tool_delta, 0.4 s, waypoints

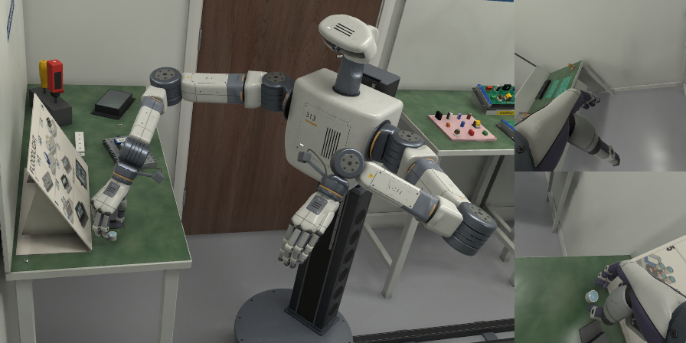R -249 1095 1357, 0 100 0, -50 0 -87, 39, tips 15 20 124, 24 74 125, 6 74 125, -10 40 66, -21 39 59. L 225 885 1109, 0 100 0, 64 0 77, 96, tips 15 12 123, 21 -106 124, 4 -106 125, -13 -107 122, -28 -104 102. Base. Camera 1130, 8 53 84, 99 -14 0

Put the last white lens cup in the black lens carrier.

R500500515500500500501t500500500m500500500r500500499l500500500 L500500500 B500500500
